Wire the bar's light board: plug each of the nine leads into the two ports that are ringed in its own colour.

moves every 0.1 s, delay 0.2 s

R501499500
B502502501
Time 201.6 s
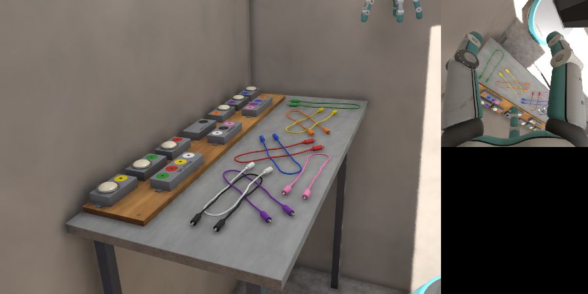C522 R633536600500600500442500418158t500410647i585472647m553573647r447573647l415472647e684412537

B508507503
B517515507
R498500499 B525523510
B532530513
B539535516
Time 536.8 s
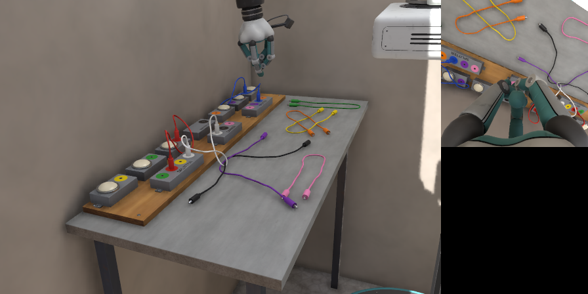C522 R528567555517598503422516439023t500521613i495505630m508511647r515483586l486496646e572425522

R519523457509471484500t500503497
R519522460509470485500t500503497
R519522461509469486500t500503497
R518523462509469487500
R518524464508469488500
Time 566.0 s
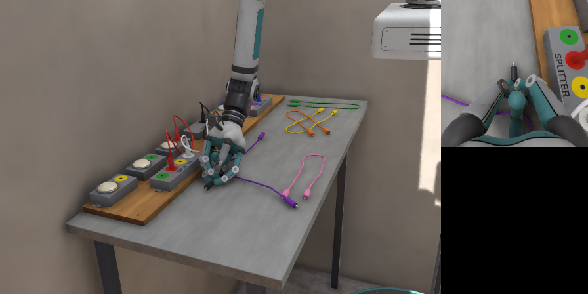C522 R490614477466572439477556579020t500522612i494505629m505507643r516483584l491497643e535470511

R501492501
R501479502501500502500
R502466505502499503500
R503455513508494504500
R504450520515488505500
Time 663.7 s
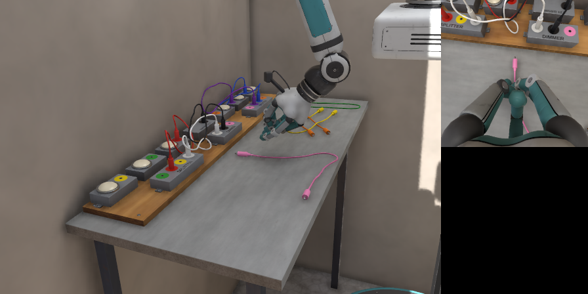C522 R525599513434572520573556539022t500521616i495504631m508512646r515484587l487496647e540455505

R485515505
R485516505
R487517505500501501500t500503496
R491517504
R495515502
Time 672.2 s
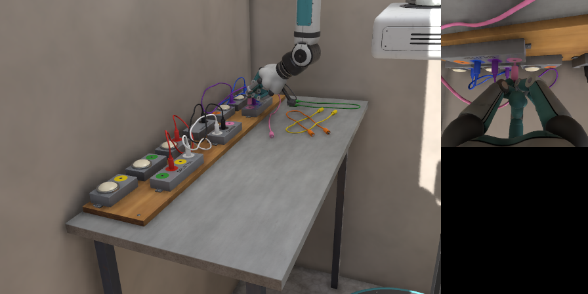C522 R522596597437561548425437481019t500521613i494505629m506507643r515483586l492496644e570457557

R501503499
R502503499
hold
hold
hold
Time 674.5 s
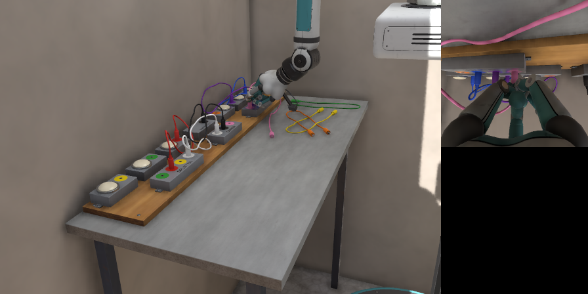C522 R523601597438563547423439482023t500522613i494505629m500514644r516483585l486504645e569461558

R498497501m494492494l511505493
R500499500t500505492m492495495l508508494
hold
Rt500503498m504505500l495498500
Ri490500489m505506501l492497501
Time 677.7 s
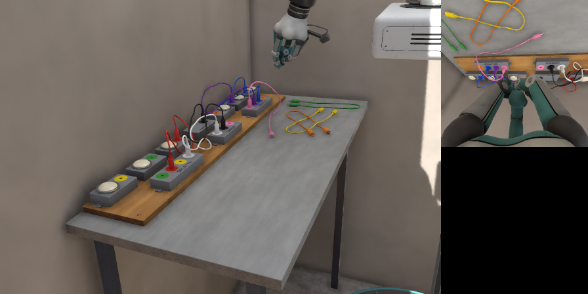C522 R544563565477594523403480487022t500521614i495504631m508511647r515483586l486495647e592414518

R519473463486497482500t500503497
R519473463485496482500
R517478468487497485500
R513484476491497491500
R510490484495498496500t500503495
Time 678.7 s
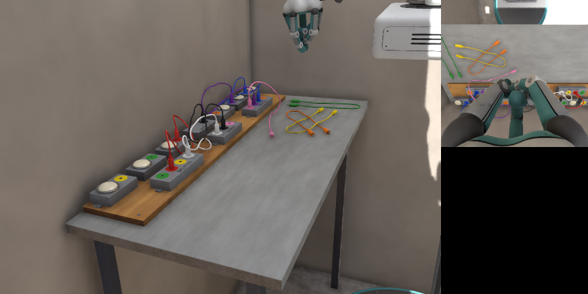C522 R556548541508600496402508481022t500521613i495504630m508511647r515483586l486495647e604408504

Rt500503497
hold
R501500501
Rt500503495
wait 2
Rt500503496
Rt500503497
hold
Rt500503497
Ri491501489
hold
R501501501499501500500t500503496
R497508505497505498500
R493516510494511495500t500503496
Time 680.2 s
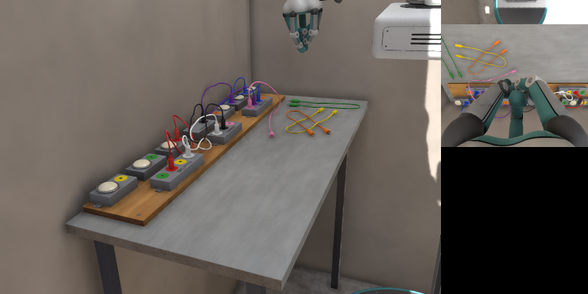C522 R556548541508600496402508481022t500521614i495504631m508511647r515483586l486495647e604408504

R489524515491518493500
R487528517488523492500
R487530518487526492500t500503497
R487531518488527492500i490501489
R488531517488527493500
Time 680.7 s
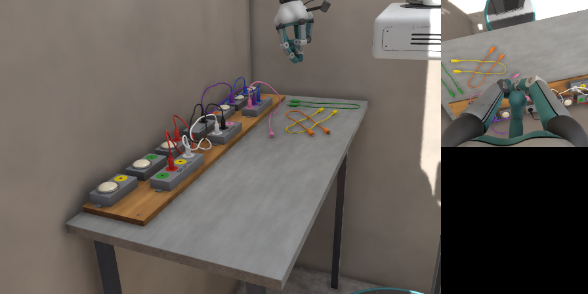C522 R552557546515597481401516504023t500521614i495504630m508511647r515483586l486495647e589415518

R488531517488527493500
R488533517487527493500t500503496
R487535518487526493500t500503495i490501489
R486538519487526493500t500503496
R486541519487526494500
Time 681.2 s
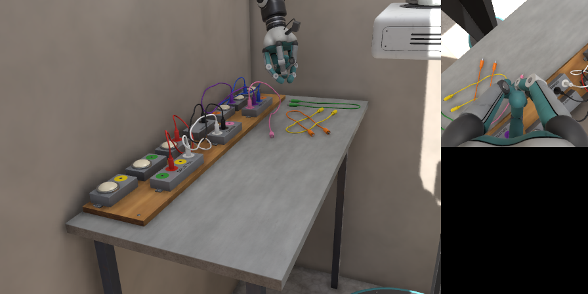C522 R544574555511587451417535544023t500522614i495504631m508511647r515483586l486495647e575435542

R488541516488521496500
R490538514491516497500t500503497
R493531509495509498500
R496523505i491501489
R498512501
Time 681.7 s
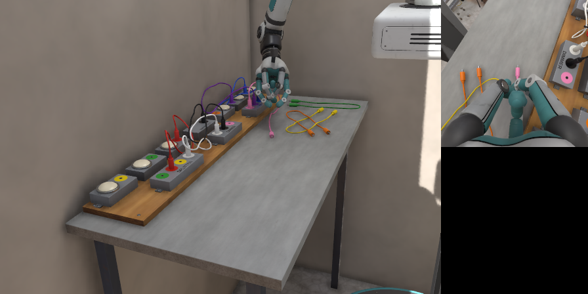C522 R537595564496573431445555562023t500521615i494504630m508511647r515483586l486495647e571463561

R499504500t500503496
Rt500503495
Rt500503496
hold
R501499499
R501499498t500503497
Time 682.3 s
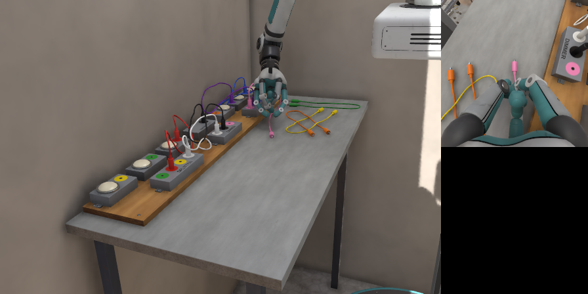C522 R535601565494572431447557563023t500521614i495504630m508511647r515483586l486495647e570471563

R501498498
hold
hold
Rt500503496
hold
Rt500503496
hold
hold
Rt500503497
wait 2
R501501497500501500500
R500504494501501501500t500503496
R500510489t500503495
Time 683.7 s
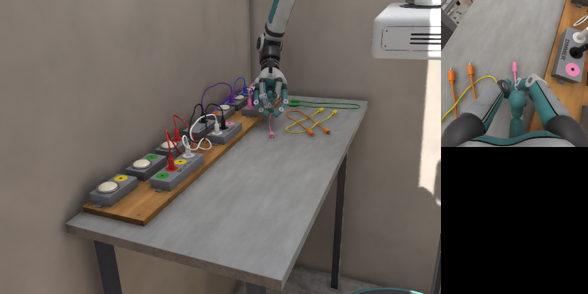C522 R535601565494572431447557563023t500522614i495504630m508511647r515483586l486495647e570470563

R499516484t500503496
R500520483500499500500
R500519487499499500500
R500515493499499499500t500503497
R500511498
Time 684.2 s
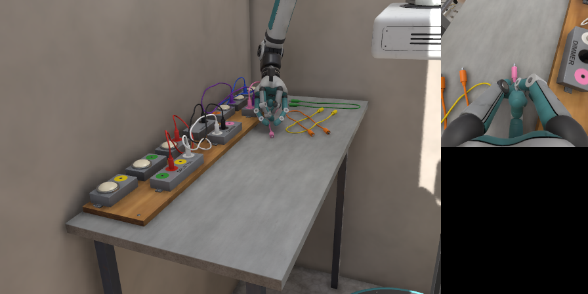C522 R535608559494572431446556563023t500521614i495504630m508511647r515483586l486495647e568473563

R501508500
R501505499
R501502499t500503495
Rm499503501l499502501
Rt500503496m498504501l497503501
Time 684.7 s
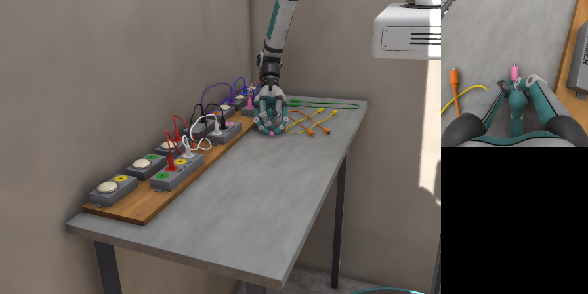C522 R535614558495572430446557562022t500522614i495504631m509510646r515483586l487495646e566479563

Rm497506502l496504502
Rt500502498i492500492m491495497l508507497
Rt500502498i490501488m488488489l515508489
Rt500502498m490489490l513506490
Rt500503498m492493492l509506492
Rm492495494l508507494
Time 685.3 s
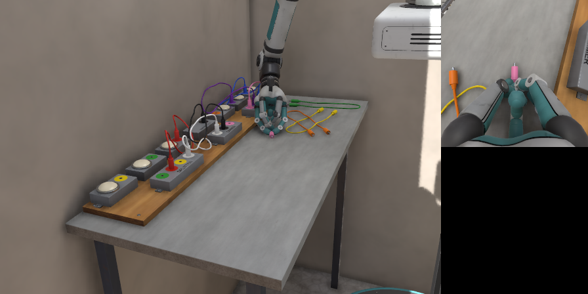C522 R535614558495572430446557562019t500521615i495504630m506507644r515483585l492496645e566479563

Rt500502497
Rl508506495
hold
hold
hold
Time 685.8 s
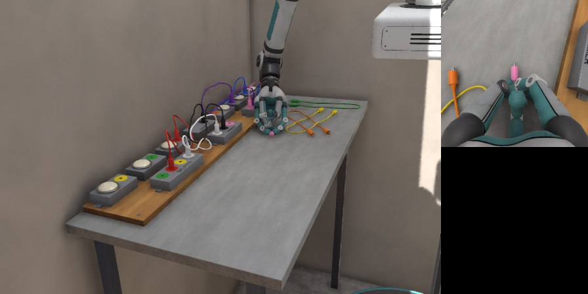C522 R535614557495572430446557562020t500521613i495505630m506507644r515483586l491497644e566479563

R501497499
R500492499501500501500
R498480499503498501500
R496470499507495502500
R492467499515490503500
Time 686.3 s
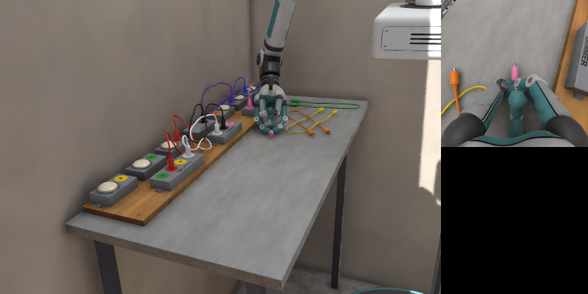C522 R535612557495572431446556563020t500521614i494505629m506508644r515483585l491497645e566477563

R490470498521485505500
R489474497524481506500
R489478497524480507500
R489481497524481508500
R490483498523480509500
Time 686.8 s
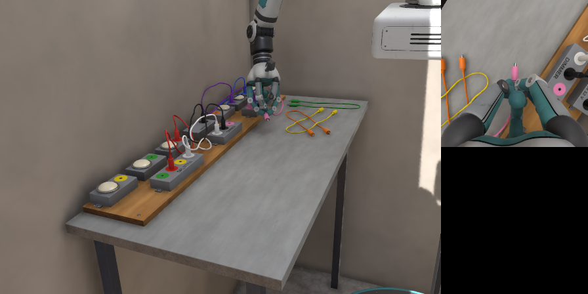C522 R530598558502591458427530561019t500521613i495505630m506507644r515483586l491497645e564454550

R490485498522480510500
R490486498522480511500
R490487498521480512500
R489488499521479513500
R489490500520480514500
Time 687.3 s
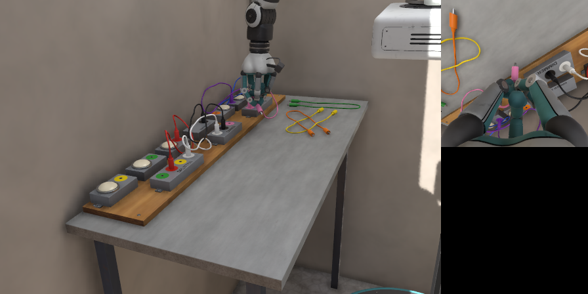C522 R524590558492600498407494535019t500521614i494505629m505507644r515483585l491497645e565437534

R488491500518480515500
R487492500517480517500
R486493500516480519500
R485496500515481521500
R484500500514483522500
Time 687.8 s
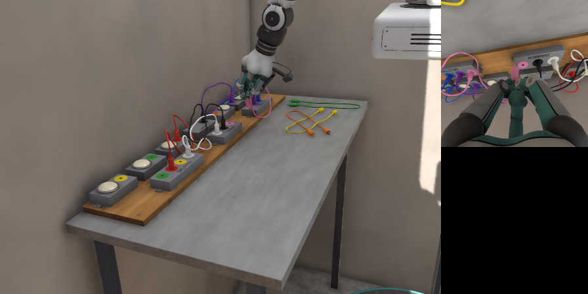C522 R516585558462590522408463492019t500521613i495505630m505507644r515483586l491497645e566432527

R483508501510486521500
R483516502507489518500
R488521502503493510500
R494521502
R498513501
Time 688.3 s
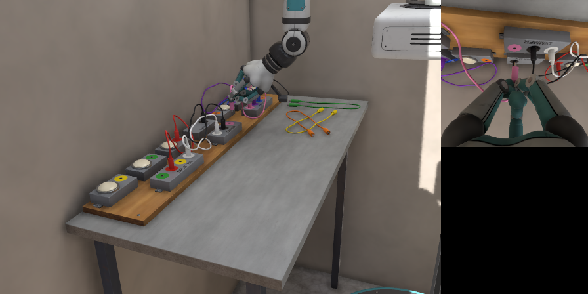C522 R505588558428566523431439460019t500521614i494505629m505507644r515483585l491497645e560444536

hold
hold
hold
hold
R501499501
R501499502
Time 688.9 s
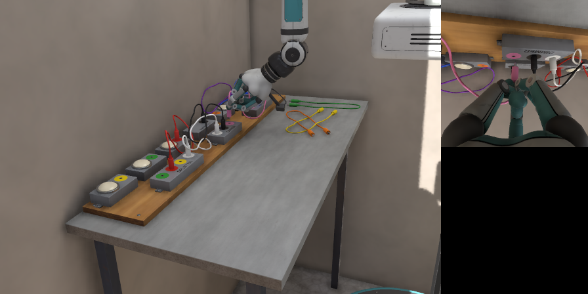C522 R504593558428565522432439460019t500521613i495505630m505507644r515483586l491497645e557451539

hold
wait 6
R501500500
R501501500501499501500
R502502500502498502500
R502504500503498502500
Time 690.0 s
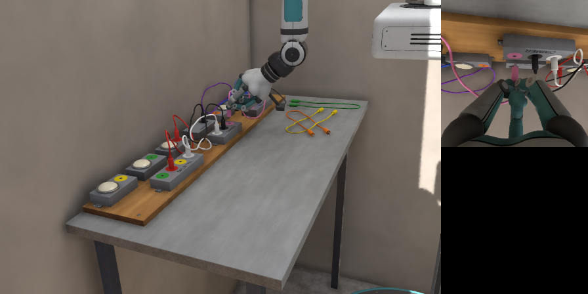C522 R504593559428565522432439460019t500521613i495505630m505507644r515483585l491497645e557451539

R502505499503498502500
R501504499503499502500
R502503500502499502500
R502503500502499501500
R501502500
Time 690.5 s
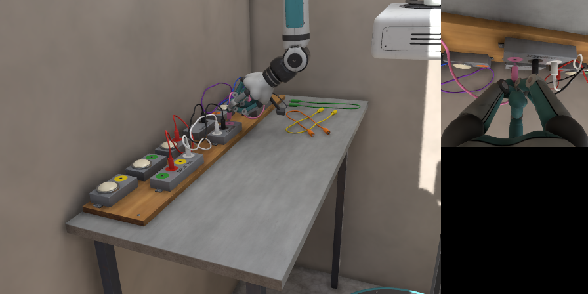C522 R504595559425562523435439455019t500521613i495505630m505507644r515483586l491497645e556455541

R501502500
R501503500
R502504500
R502504499
hold
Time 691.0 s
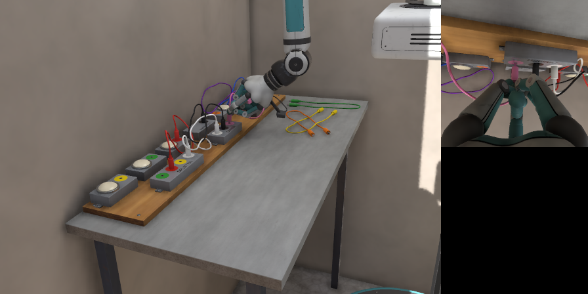C522 R504597559424561524436439453019t500521613i495505630m505508644r515483585l491497645e555457542

hold
R501501500
hold
hold
hold
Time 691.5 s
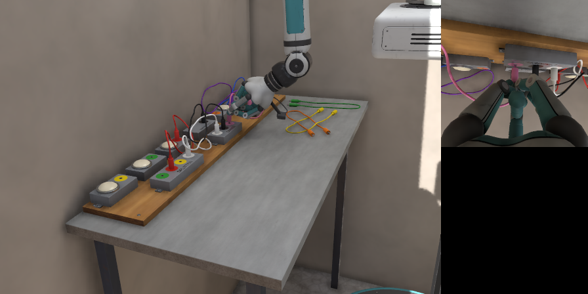C522 R505598559424561524436439453020t500521613i495505630m504509644r515483586l490499645e554458542

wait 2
R500505500499500496500
R500509500498499493500
R501511500498499494500t500502499
R503512499i490500488m496490494l512501493
R504514499m498488494l514499493
R505514499m498487494l514499493
